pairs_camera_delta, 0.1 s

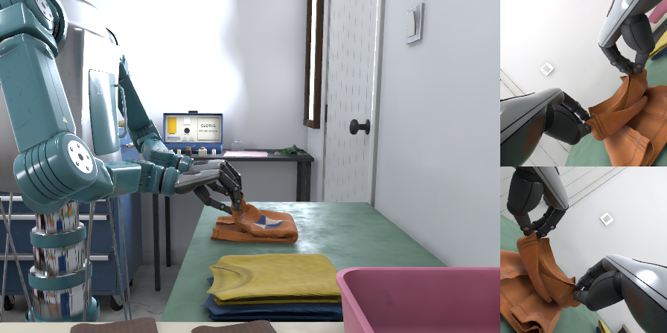R -43 95 969, 66 75 8, 74 -67 4, 0, tips 17 41 123, 22 56 126, 4 56 125. L -40 72 1118, 67 74 8, -72 62 31, 0, tips 14 -45 122, 22 -56 126, 4 -48 122. Base. Camera 1097, 1 -99 -15

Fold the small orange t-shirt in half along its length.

R: position x=-10 y=+6 z=+2 rotation rx=+0.1 ry=-0.1 rz=-1.7 thumb thumb_x=+3 thumb_y=+32 thumb_z=-17 index index_x=-3 index_y=-26 index_z=-13 middle middle_x=+0 middle_y=-12 middle_z=-6 | L: position x=-10 y=+6 z=+1 rotation rx=+0.0 ry=+0.2 rz=-1.4 thumb thumb_x=+6 thumb_y=-28 thumb_z=-16 index index_x=-3 index_y=+27 index_z=-14 middle middle_x=+1 middle_y=+6 middle_z=-3 | base forward=+0 left=+0 turn_left=+0.0
